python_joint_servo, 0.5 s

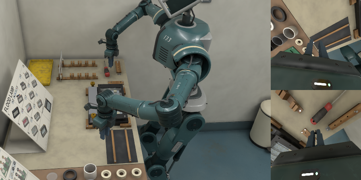R joints 64 79 -90 117 73 -70 67, 348 -361 96, 1 -1 -100, -44 -90 0, 8. L joints 85 65 -103 110 -98 74 5, 414 305 139, 1 0 -100, -67 -74 0, 19. Torso joints 452. Base. Camera 461 1297 1124, -14 -80 -59, -99 12 7
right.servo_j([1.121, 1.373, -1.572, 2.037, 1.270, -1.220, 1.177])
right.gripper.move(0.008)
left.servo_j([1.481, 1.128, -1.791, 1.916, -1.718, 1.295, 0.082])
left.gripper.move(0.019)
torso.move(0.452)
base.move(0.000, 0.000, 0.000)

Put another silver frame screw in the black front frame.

right.servo_j([1.148, 1.014, -1.507, 1.976, 1.235, -1.385, 1.852])
right.gripper.move(0.000)
left.servo_j([1.481, 1.129, -1.791, 1.916, -1.718, 1.294, 0.081])
